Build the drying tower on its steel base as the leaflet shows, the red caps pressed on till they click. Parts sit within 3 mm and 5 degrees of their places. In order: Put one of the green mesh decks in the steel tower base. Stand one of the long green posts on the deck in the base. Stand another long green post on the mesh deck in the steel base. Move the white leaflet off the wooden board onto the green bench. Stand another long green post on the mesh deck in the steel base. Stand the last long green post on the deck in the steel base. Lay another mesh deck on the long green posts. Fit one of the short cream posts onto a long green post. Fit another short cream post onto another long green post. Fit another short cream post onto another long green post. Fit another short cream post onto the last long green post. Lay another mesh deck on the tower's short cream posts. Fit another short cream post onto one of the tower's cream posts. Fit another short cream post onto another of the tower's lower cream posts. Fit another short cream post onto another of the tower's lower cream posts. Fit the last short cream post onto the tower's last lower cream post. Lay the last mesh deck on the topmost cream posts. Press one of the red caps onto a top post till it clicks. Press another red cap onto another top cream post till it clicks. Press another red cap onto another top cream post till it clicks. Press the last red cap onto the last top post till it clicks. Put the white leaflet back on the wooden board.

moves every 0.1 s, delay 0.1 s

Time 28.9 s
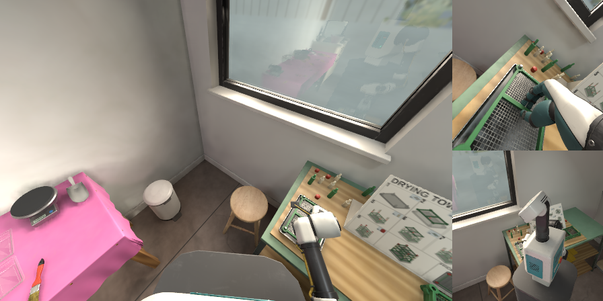C546 R594676312499600496568503574007t515536624i524558625m507558625r490542557l478542552e564631216 E504546

R500497501t500499500i500501500m500501500
R500490501t500498500i500503500m500503500
R502481503500501500500t500496500i500504500m500504500
R510475508500506500500t500488500i500511500m500511500r500500503l500499502
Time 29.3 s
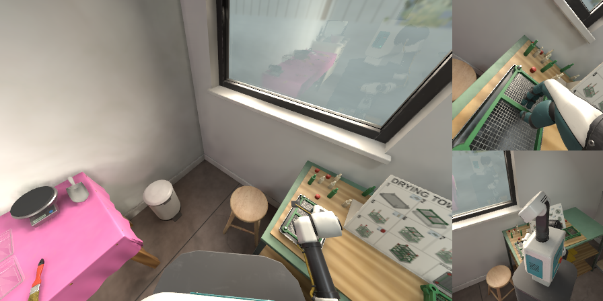C546 R595674312499600496568504573011t515534625i524560625m507561625r490542557l478542552e564630216 E504546

R519473515501511500500r500499504l501498505
R527470521501516499500l500499504
R532468524500519499500l500500503
R533468525500520499500r500500502l500500502
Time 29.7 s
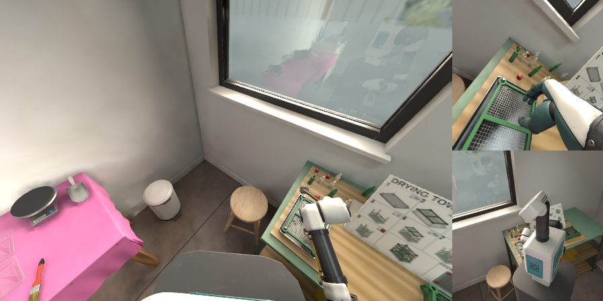C546 R603663318499600497579503561032t515523625i524570625m507571625r490541561l478540556e571630224 E504546

R532470524500520500500
R529474523501520500500r500500502
R528479522501520499500r500500502l500500501
R527488522500519499500
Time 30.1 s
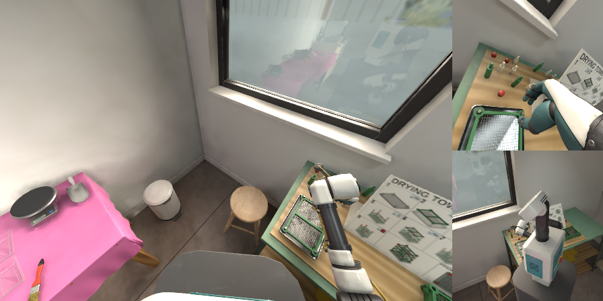C546 R616653327498600498593503537033t515523625i524571625m507571625r490541563l478540558e578627240 E504546

R527495523500519499500r500500502
R527502525501520498500l501499501
R525507524501520498500r500499501
R524511524501519499500
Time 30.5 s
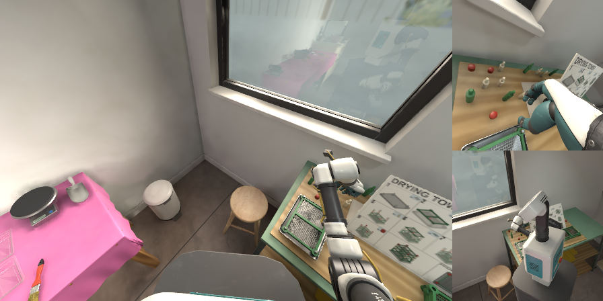C546 R628652336499600499599501510033t515523625i524571625m507571625r490541565l479539559e579623257 E504546

R523513522501518499500
R517514516500514499500
R511512510500509499500
R505506505
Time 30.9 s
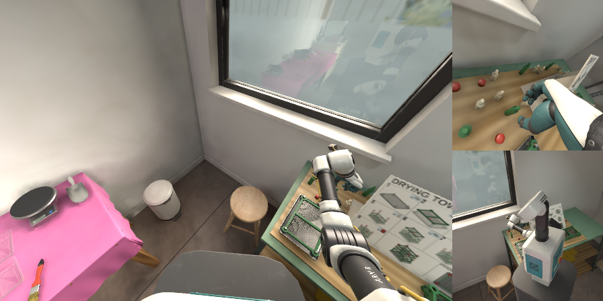C546 R636658344499600499599501487033t515523625i524571625m507571625r490540566l479539560e577616273 E504546

R501501501
hold
hold
hold
